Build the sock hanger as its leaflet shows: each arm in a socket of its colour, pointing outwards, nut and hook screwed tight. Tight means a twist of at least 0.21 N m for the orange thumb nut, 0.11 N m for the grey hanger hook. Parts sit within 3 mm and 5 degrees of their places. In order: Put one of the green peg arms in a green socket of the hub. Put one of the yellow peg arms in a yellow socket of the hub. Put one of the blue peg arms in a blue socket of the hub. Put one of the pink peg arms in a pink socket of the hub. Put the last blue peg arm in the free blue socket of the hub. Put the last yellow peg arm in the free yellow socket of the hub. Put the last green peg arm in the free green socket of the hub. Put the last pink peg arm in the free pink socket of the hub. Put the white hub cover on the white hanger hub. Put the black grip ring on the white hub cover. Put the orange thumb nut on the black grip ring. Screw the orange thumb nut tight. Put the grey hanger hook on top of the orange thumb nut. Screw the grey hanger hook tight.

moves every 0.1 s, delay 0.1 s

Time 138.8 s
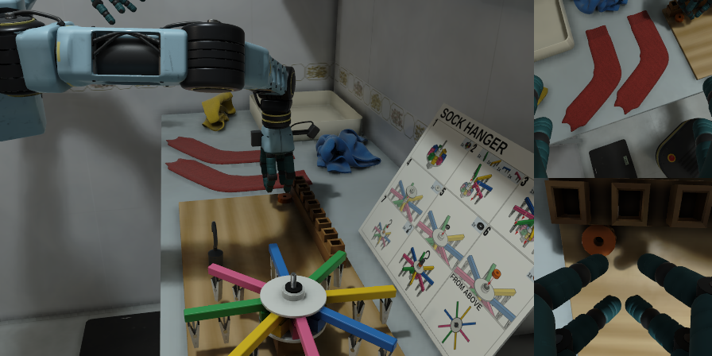C524 R505615499501600501524500403018t519483631i519517631m481510631r481490631e479534428 L418533565568573496485509402112t519566631i519434631m481434631r481566631e331542599

R500476456499484501500t500505500i500494500
R501478453499483500500i500496500
R501481452500482500500t500503499i500494498m500494498r500505498
R501484451500481501500t500503500i500497500m500499500r500500501
R501486450500481501500t500503499i500495498m500496499r500504499
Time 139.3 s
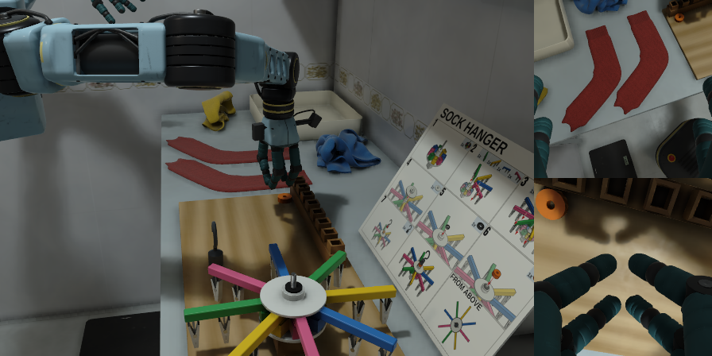C524 R505606481501600501546500411005t519489631i519510631m481508630r481492630e475531410 L418533565568573496485509402112t519566631i519434631m481434631r481566631e331542599

R501487449499481501500t500499500i500501500m500502500r500499500
R501488449499480500500t500500501i500501500m500502500r500498500
R501489449499480500500t500500501m500502501
R501490448499480500500
R501491448499480500500i500500501
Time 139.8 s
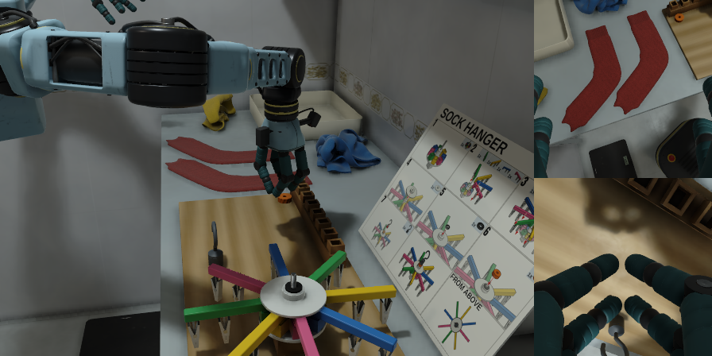C524 R506601461501600501568500427003t519490631i519509630m481509631r481491631e466533394 L418533564568573496485509402112t519566631i519434631m481434631r481566631e331542599

R502492448499481500500
R502493448499481501500
R502493448499480501500
R501494448499480500500
R501494448500480500500
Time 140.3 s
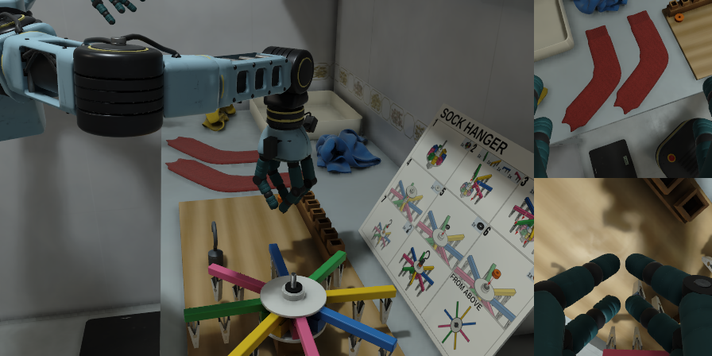C524 R507598440500600501585500448003t519490631i519510631m481509631r481490631e455536381 L418533564568573496485509402112t519566631i519434631m481434631r481566631e332542599

R500495448500480500500
R500495448499480500500e473511483
R501496448499480500500
R501497449499481500500
R501497448499481500500
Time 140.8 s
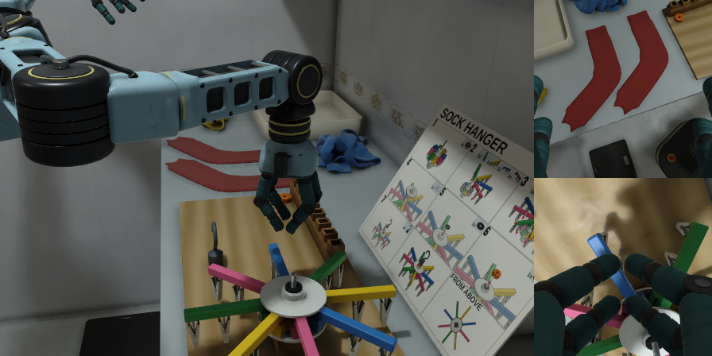C524 R507596421500600501596500471003t519490631i519510631m481509631r481490631e446539375 L418533564568573497485509402112t519566631i519434631m481434631r481566631e332542599

R501498449499481500500
R501498451500481500500
R500499455500482500500
R500499460499484500500e487506495
R500500465499487500500
